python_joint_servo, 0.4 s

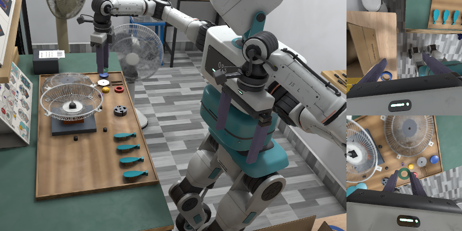R joints 98 81 -87 101 -87 101 -120, 397 -462 148, 0 0 -100, -64 -77 0, 42. L joints 137 67 -93 123 129 -112 64, 281 279 307, 0 0 -100, 0 -100 0, 128. Torso joints 335. Base. Camera 788 803 865, -42 -70 -58, -89 45 10
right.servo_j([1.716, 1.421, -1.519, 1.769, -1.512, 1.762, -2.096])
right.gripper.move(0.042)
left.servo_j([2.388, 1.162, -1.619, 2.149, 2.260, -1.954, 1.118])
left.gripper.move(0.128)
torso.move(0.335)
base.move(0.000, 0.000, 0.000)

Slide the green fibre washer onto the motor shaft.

right.servo_j([1.800, 1.121, -1.574, 1.578, -1.471, 1.771, -1.979])
right.gripper.move(0.032)
left.servo_j([2.389, 1.161, -1.618, 2.146, 2.261, -1.956, 1.117])
